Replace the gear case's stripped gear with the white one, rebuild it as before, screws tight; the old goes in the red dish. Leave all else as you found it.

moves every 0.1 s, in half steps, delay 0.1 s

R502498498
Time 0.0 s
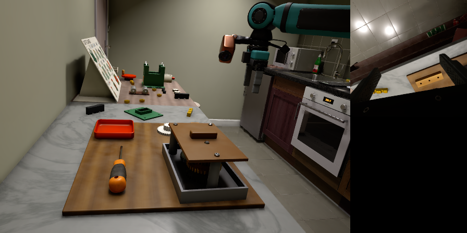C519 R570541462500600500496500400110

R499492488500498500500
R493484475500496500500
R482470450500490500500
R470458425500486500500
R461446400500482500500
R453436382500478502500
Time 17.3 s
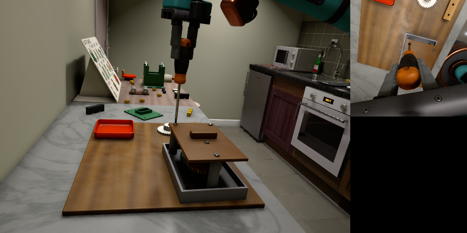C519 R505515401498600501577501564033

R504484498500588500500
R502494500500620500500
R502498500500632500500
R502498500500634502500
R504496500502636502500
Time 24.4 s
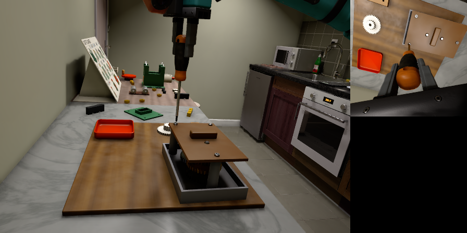C519 R506513401502600502555501417033

R504496500500636502500
R502498498502636500500
R502498498502636500500
R502498498502636500500
R502498500502636500500
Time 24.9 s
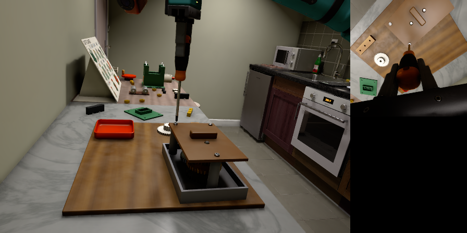C519 R506513401503600500459501409033

R502498500502636502500
R502498500502636500500
R502498498502636500500
R502496498502636500500
R502496498502636500500
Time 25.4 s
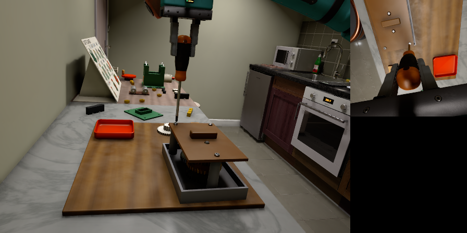C519 R506514401502600498401502485033

R504496500502638500500
R504498500500638500500
R502498500500636500500
R502498500500604500500
R502498498500560500500
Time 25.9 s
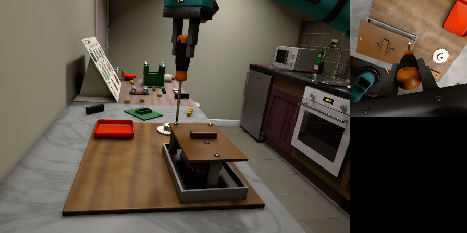C519 R506514401500600498434501575033

hold
R502496498500506500500
R502496500
hold
hold
hold
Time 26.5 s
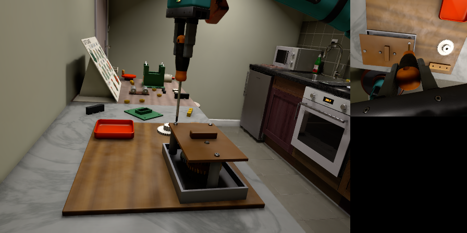C519 R506514401500600498448501586033

R502498500
R502500500
R502502498
R502506498500494500500
R502508498500476500500
R502508500500436500500
R504504500500396500500
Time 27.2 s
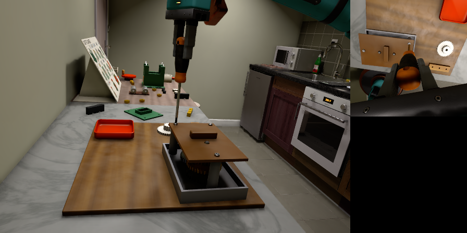C519 R505515401499600498445501583033

R504502500500370500500
R504502500500360500500
R504502500500358498500
R504502500500358498500
R504502500500358498500
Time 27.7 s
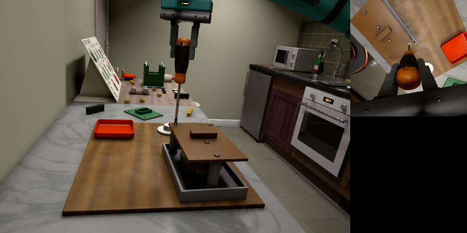C519 R505515401500600498401501511033

R504502500500358498500
R504502500500358498500
R504502500500358498500
R504502500500358498500
R504502500500358498500
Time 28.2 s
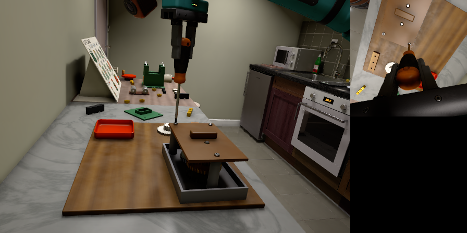C519 R505515401502600499440501420033

R504502500500358498500
R502502500500356498500
R502502500500356498500
R502502500500356498500
R502502502500358498500
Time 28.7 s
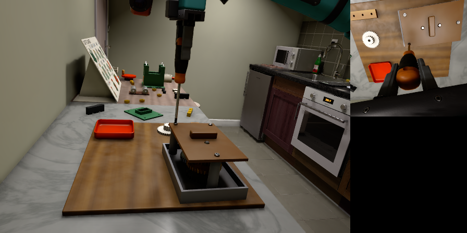C519 R506515401501600502539501408033

R502502502500358498500
R502500500500358498500
R502500500502358498500
R502500500502358498500
R502500500502358498500
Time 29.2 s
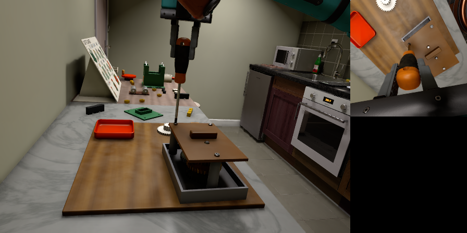C519 R506515401499600502599501487033

R502498500502368498500
R502490500502408498500
R502482500502462498500
R504482500502534498500
R502488498502588500500
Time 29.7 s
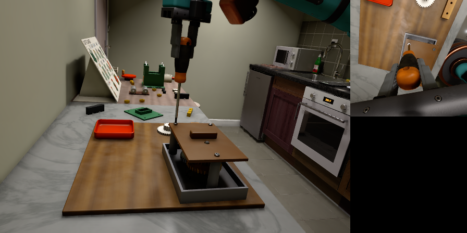C519 R505514401499600501578500562033

R502496498502622500500
R502496498500632502500
R504496500500634502500
R504496500500636502500
R504496500500636502500
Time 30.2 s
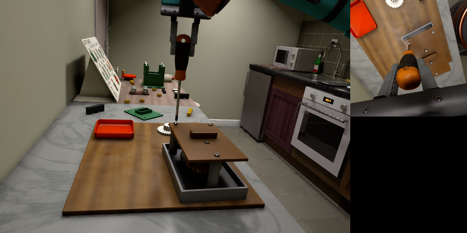C519 R505513401501600503599500488033

R502498498500638502500
R504498498502636502500
R504498500502636502500
R502498500502636500500
R502498500500638502500
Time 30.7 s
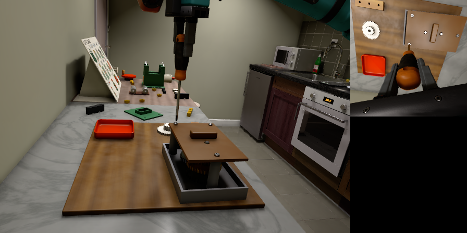C519 R506513401502600502543501410033

R502498498500636502500
R504498498502636502500
R504496498502636500500
R502496498502636500500
R502498500502636500500
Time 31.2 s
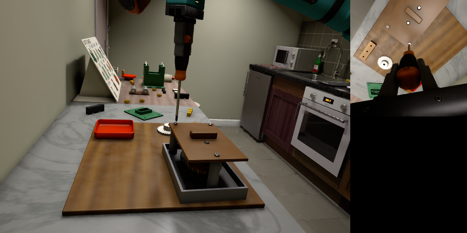C519 R506513401503600500447501415033

R502498500502636500500
R502498500502636500500
R502496498502636500500
R502496498502636500500
R504496498502636500500
